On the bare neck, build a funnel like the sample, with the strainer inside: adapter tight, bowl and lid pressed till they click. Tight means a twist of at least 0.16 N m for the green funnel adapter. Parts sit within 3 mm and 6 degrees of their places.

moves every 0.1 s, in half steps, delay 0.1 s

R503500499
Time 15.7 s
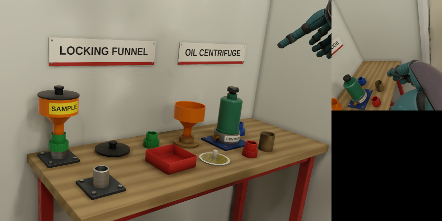C515 R573507439456562565581496559096t515488623i521606624m504606625r487607622l472604602e626413360

B504502502
B514507505
B528514510
B541521515
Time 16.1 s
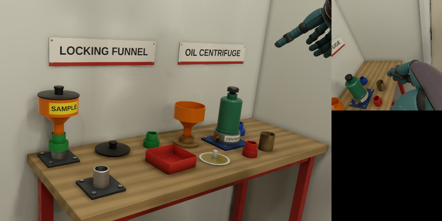C515 R570506440455562564580497560096t515488623i521606624m504606625r487607622l472604602e624413361

R492502507 B549525519
B553527520
B551526520
B546524518
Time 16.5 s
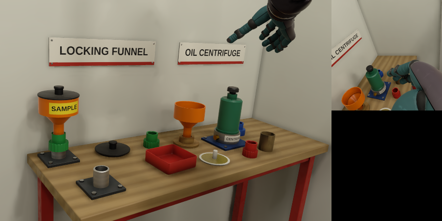C515 R547507448452562562577496563096t515488623i521606624m504606625r487607622l472604602e605413372

B536519514
B523512509
B509505504
hold
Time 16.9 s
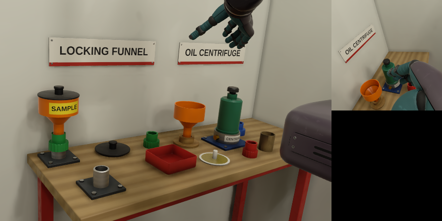C515 R526507453450562560574496567096t515488623i521606624m504606625r487607622l472604602e589413379

hold
hold
hold
hold
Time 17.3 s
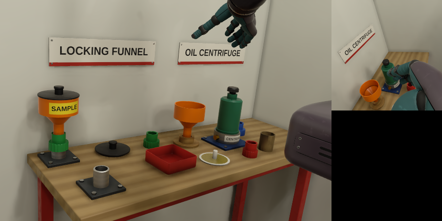C515 R528507453449562560574496567096t515488623i521606624m504606625r487607622l472604602e588413380

hold
hold
R497504515497492498500t500505501i500495501m500494500r500494500l500496502
R488510531493484493500t500512501i500488501m500488500r500488500l500491505
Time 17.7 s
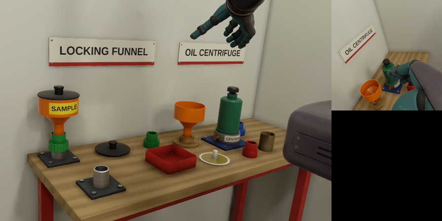C515 R527507453449562560574496567096t515488623i521605624m504606625r487606622l472604602e588413380

R478526553486470488500t500513501i500486501m500488500r500488500
R470542567483460483500t500511500i500490500m500489500r500489500l500494503
R461564583482448477500t500514501i500494501m500496500r500494500l501495502
R454582593482438470500t500503500i500498500m500496500l501498501
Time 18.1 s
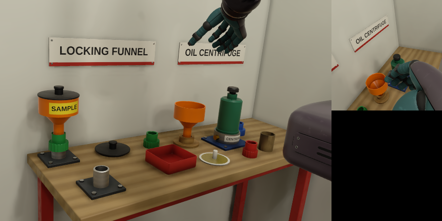C515 R522512462445570545561497580073t515503624i521590626m504591625r488591622l472595607e586413382

R453596599481432465500t501517499i500491500m500495500r500499500l500497501
R451604600483428461500t500496499i500500499m500498500
R453608599487428459500
R452610596493426458500
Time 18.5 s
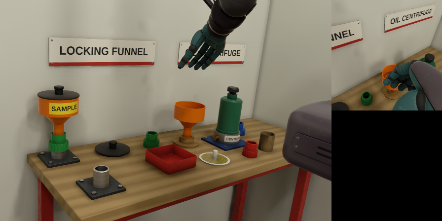C515 R514527476448583518529497596057t516514624i521584626m504588625r488590622l472591608e573418398

R450610592498426457500
R448610591503426458500
R448610588507428459500
R449610584512430462500
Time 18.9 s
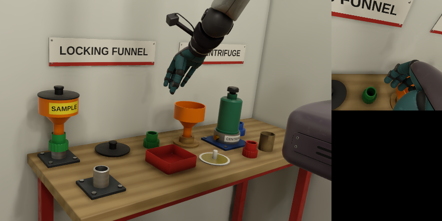C515 R505549493472596495478499598069t515505624i521588625m504589625r488590622l472591608e563430422

R455604574514436466500
R462594561515442472500
R471576545515454479500
R478560531513464485500
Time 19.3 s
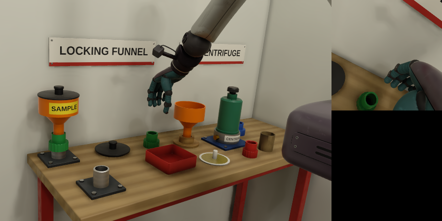C515 R498567506494600495443501582069t515505624i521589625m504589625r488590622l472591608e555448438

R486548520509478491500
R491540513
R497526508
hold
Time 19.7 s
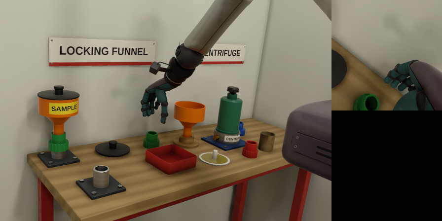C515 R496576510500600500433501574069t515505624i521589625m504589625r488590622l472591608e554458444

hold
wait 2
R501500498
R502500497
hold
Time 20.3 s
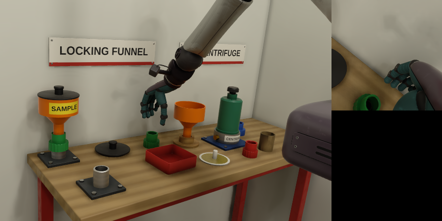C515 R496577510500600500433500574069t515505624i521589625m504589625r488590622l472591608e554460445

hold
hold
R502508501
R500522503
R500538503
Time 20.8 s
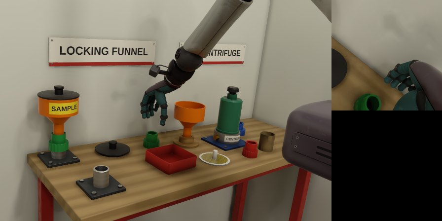C515 R496577510500600500433500574069t515505624i521589625m504589625r488590622l472591608e554460445

R499550504
R500558503
R500562503t500507500i500493500m500494500r500494500l500494501
R503558500t500514500i500487500m500488500r500488500l500486501
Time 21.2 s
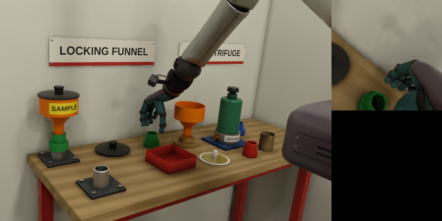C515 R495585511500600500433500575069t515505624i521589625m504589625r488590622l472591608e553466449

R501550498i500487500m500488500r500488500l500487500
R501536498t500511500i500489500m500488500r500488500l500490500
R501524498t500502500i500499500m500499500r500494500l500497500
R505520496t500506500i500498500
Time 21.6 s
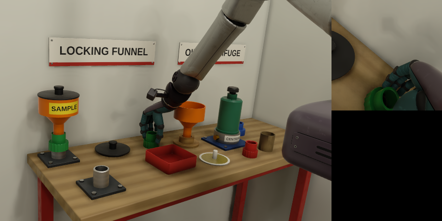C515 R495594511500600500433500575044t515516624i521576625m504576625r488576622l472576609e553473451

Ri500499500r500499500
Rt500508499i500496499
Rt500510498i500494499m500496499r500498500l500498500
Rt500511498i499493499
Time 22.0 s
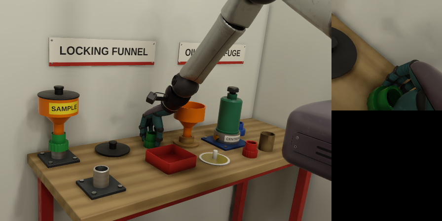C515 R495596511500600500433500575047t515516624i521578625m504578626r488573622l472575609e553475452

hold
Rt501513498i499492499m500495499
R501498498
R501482498t501515498i500491499
R502464497500498500500t501516498i500490499m501494499
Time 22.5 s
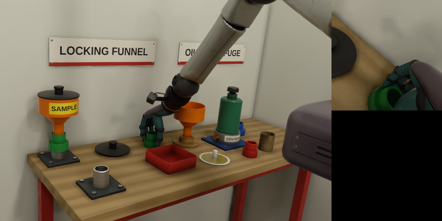C515 R495596511500600500433500575046t515517624i521577625m504578625r488571622l472573609e553475452

R501452496500490500500t501517497i500489499
R498448489500476500500t501518497
R494446474500458500500t501519496i499488498
R487436459500442500500t502520496m500493498
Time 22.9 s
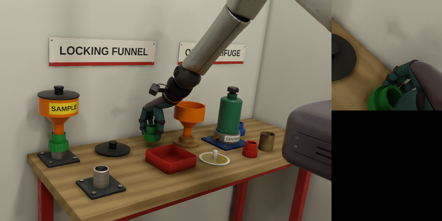C515 R495589510500600500427500569046t515517624i521577626m504578625r488571622l472573609e556470452

R481428440499426502500t502522496i499487498e590482524
R475422424499414502500
R470424410499406502500t502524495i499486497m500492498
R466428403499402502500
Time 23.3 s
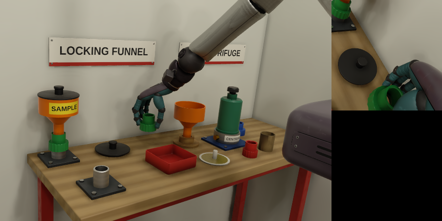C515 R491577499500600500405500530045t515517624i521577625m504578625r488571622l472573609e570466455

R465434397499402502500t502525494i499484497m501491498
R463440393499402502500
R462448390500402500500
R462456388500402500500
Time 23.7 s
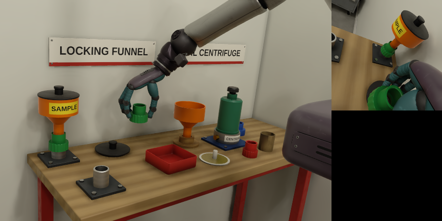C515 R485566482500600501404500472045t515518624i521577625m504578625r488571622l472573609e576466457

R461466385500402500500
R461474382498402499500
R459482381498402499500
R459490381498402499500
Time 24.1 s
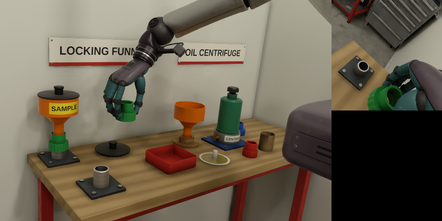C515 R479560465500600501430501428045t515518624i521577625m504578625r488571622l472573609e568469456

R460504384498404499500
R464512391498410499500
R470522408498422499500
R475526424500436500500
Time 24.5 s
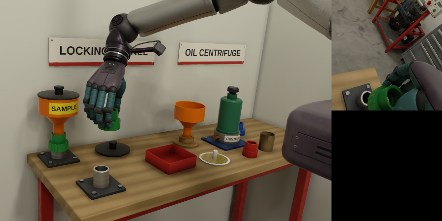C515 R471561442500600500488500401045t515518624i521577625m504578625r488571622l472573609e552475452

R483532444500454500500
R488536458500470500500
R496540475500484500500
R499540487
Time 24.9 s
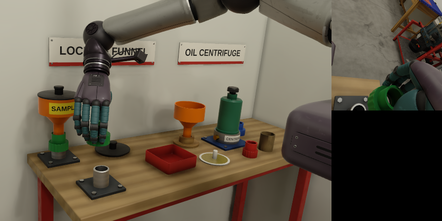C515 R467567433500600500515500401045t515518624i521577625m504578625r488571622l472573609e540481446

R502528497
R503514500
hold
hold
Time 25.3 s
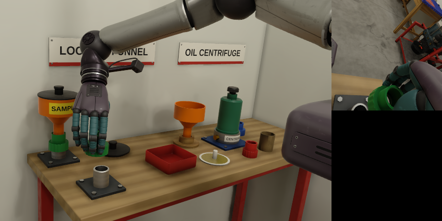C515 R467572432500600500517500401045t515518624i521577625m504578625r488571622l472573609e538485446

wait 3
R504496501
hold
R504496501
hold
hold
R505502506
R508508513
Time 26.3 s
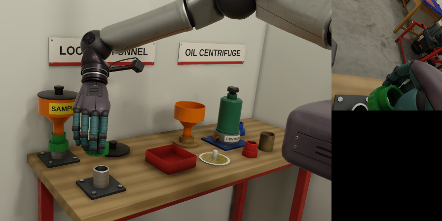C515 R467571432500600500517500401045t515518624i521577625m504578625r488571622l472573609e538484446

R509516519
R511520520
R509524519
R510528517
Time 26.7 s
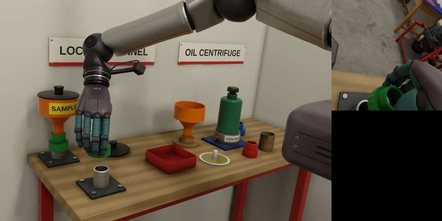C515 R468574435500600500517500401045t515518624i521577625m504578625r488571622l472573609e539486446

R506532512
R505534506
R503532500
R503528500
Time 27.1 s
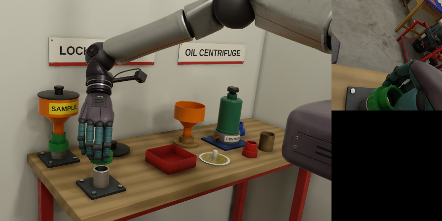C515 R469579437500600500517500401045t515518624i521577625m504578625r488571622l472573609e538490447

R503526500
R503522500
R503518500
R503514500
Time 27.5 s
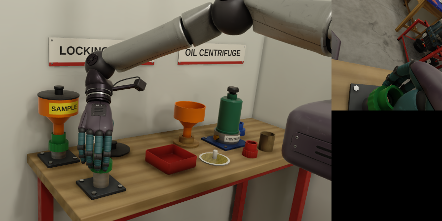C515 R469584437500600500517500401045t515518624i521577625m504578625r488571622l472573609e537494446

hold
R502502501
hold
hold
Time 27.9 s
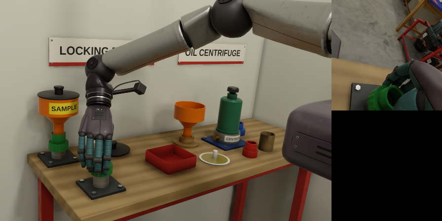C515 R469586437500600500517500401045t515518624i521577625m504578625r488571622l472573609e537495446

R501500498502548501500
R503498495502598501500
R505498493499634502500
R502498494499644502500
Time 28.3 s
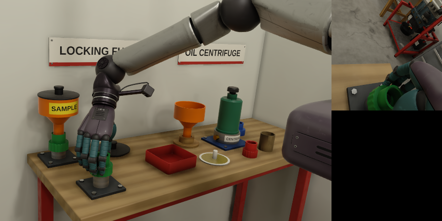C515 R469586437500600501484501401045t516518624i521577625m504578625r488571622l472573609e542491450

R500498493499646502500
R499498492499646502500t501519496i499488498m500494499
R496500492499644502500t501507499i500496500m500498500
R495500494500636500500t501500500i500502500m500502500r500501500l500501500
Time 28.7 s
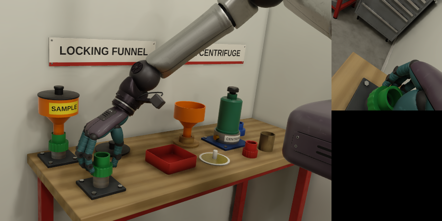C515 R469586436500600500414500450045t515517624i521576625m504578625r488571622l472573609e555477454

R498498496502596501500t501498500i500504500m500504500r500504500l500504500
Rt501497500i500506500m500506500r500506500l500506500
R500496503502516501500t501489500i500510500m500510500r500516500l500515499
R502498501501496498500m500506500
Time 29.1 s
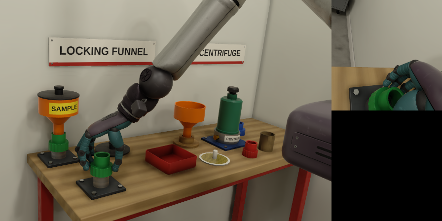C515 R468587435500600500400500499052t515513624i521580625m504581625r488575622l472577610e547463444

R501496498502454494500t500494500i500504500
R501496498505410486500t500499500i500501500
R502494501507378483500t500501500l500501500e509556533
R505494503511368481500
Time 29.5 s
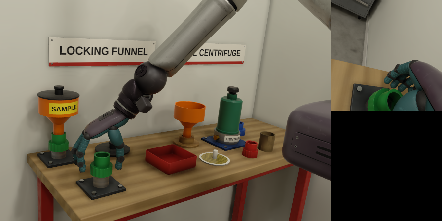C515 R468586435505600502405505469068t515505624i521588625m504588625r488588622l472589609e549466446

R506494499514366483500
R507494497518366485500
R507496497520366489500
R507494497522366493500
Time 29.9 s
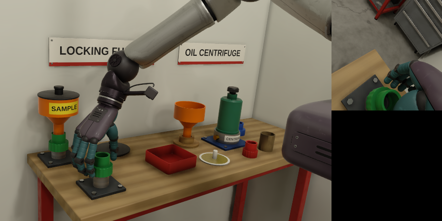C515 R469585435507598517457519411067t515506624i521588625m504588625r488588622l472590609e544475447

R508496499523366499500
R510496500522366503500t500502500r500498500l500498501
R512496501521366508500t500508500i500496500m500498500
R512496504520366509500t500501500i500499500m500499500
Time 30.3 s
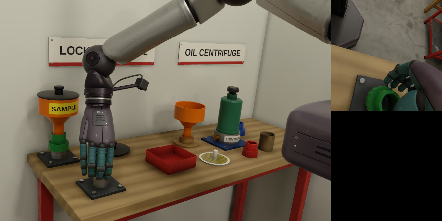C515 R469585436491595529525530408067t515506624i521588625m504588625r488588622l472590609e536478442

R511496505511366508500t500510500i500495500m500496500
R508496510507372505500t500504500i500495500m500494500r500494500l501496500
R504498508502404501500m500490500r500490500l500491500
R504498505500440500500t500503500i500495500m500495500r500495500l500491499
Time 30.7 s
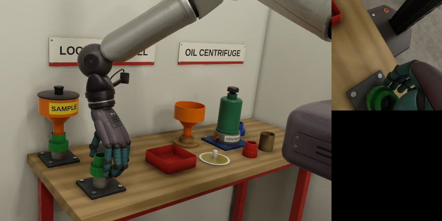C515 R469584437464592516584539464052t515514624i521582625m504582625r488583622l473585610e535475439

R502498501500474500500i500495500m500495500r500495500l500498499
R502498501t500501500i500499500m500499500r500495500l500497500
Rt500507499i500496499m500497499
Rt501517497i500491499m500495499l500497500
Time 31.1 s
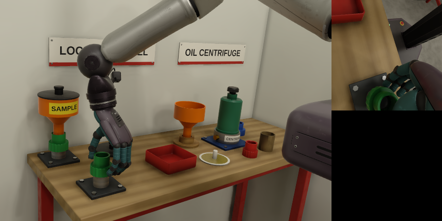C515 R469584437462592509590539479048t516516624i521579626m504579626r488576622l472578609e535475439

Rt501523495i500487498m500492498
R503498500500508500500
R502498494500548500500t501521495i499485498m501489498r500497500l500497500
R500500490500594500500t501519496i499486498e499508502
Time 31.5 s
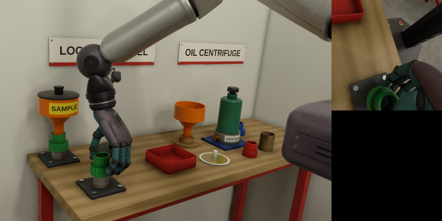C515 R469584437463592510589539477043t515520624i521578625m503579625r488574622l473576609e534475439

R498500486500628503500t502517497i499488498m501490498e502504504
R495500487500640503500t501514498i499490499m500492499
R492498487500642503500t500511498i499492499m500493499
R490498490502642501500t500509498i499493499m500494499
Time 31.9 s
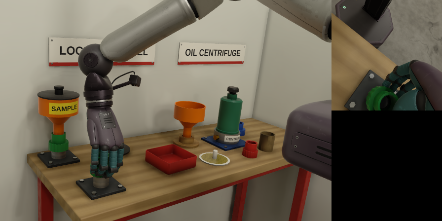C515 R469585436479592533550539423044t516519624i521577625m504578626r488571622l473573609e535475440

R487500494502642501500t499507499i499494499
R486498495502644501500t499507499i500495499
R486498500500644503500t499509499
R486498502500644503500t499511498i500495499
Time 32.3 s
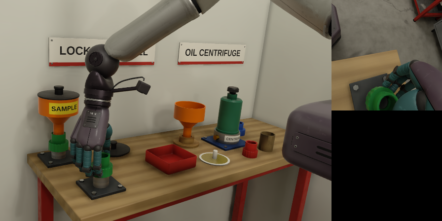C515 R468585435512592537474539412044t517517624i521577625m504577625r488571622l473573609e535472438

R487498505502642501500t499512498i499495500
R489498509500642500500
R490498510500642500500t498512498
R494498513502642501500t499511499i500496500m500497500
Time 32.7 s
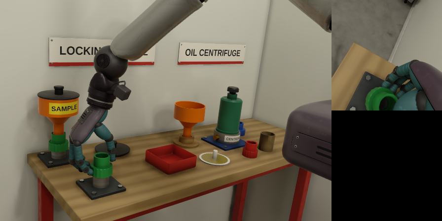C515 R467585435536592515416539463044t516517624i521576625m504576625r488571622l473573609e532465431

R497498515503642500500t499510499i500497500
R498498516503644500500t500509499i500498499
R503498517501644498500t501508499i499499499m501498499
R507498515501644498500t501506500i499500500
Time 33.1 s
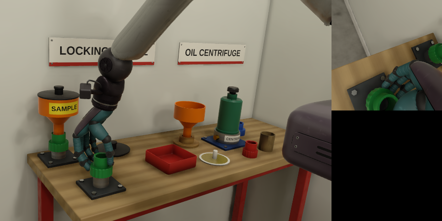C515 R466585436537592486413539531045t514516624i521575625m504576626r488571622l473573609e525459416

R510496514501642498500t502508499
R512496511501642498500t502513499i500498500
R514498508501642498500t503516498i500496500m500497500
R515498506501644498500
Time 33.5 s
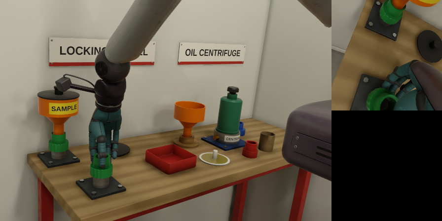C515 R467585437509592462477540589045t514517624i521576625m504577625r488571622l473573609e516460396

R518498503501644498500t504511498
R517498500500644497500t504508499i500497499
R517498497498642499500t504506499i500498499m500496499
R515498493498642499500t503504500i500499500m500497500
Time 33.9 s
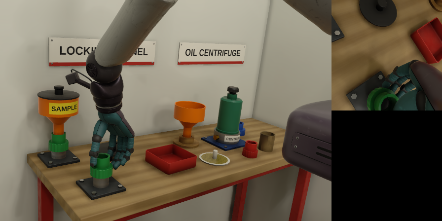C515 R468585438477592469553539575044t515518624i521576625m504578626r488571622l473573609e511467382

R515498489498644499500t500501500m500499500
R512500486498636499500t498499500i500501500m500501500r500501500l500501500
R508500489498596499500t498496500i500503500m500502500r500504500l500504500
Rt499494500i500505500m500504500r500505500l500506500
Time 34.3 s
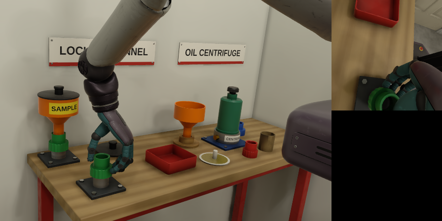C515 R469585438461592493590539519046t515518624i521577626m504580626r488572622l473573609e508473379

Rt500491500i500509500m500507499r500514500l500513500
R504500498497494500500t501493500i500508500m500507499l500511500
R503498502500454500500i500504500m500502499
R501498508500408500500i500499500m500499500
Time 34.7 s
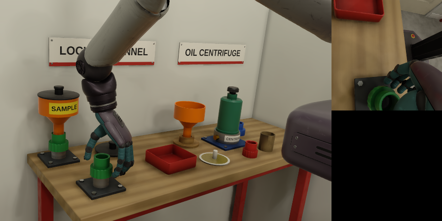C515 R469586437461592499592539502064t514509624i521587626m504588625r488585622l472588609e508474379

R498498510500374500500
R493498510500360500500e511472512
R491498509500358500500e512470521
R489498505500358500500
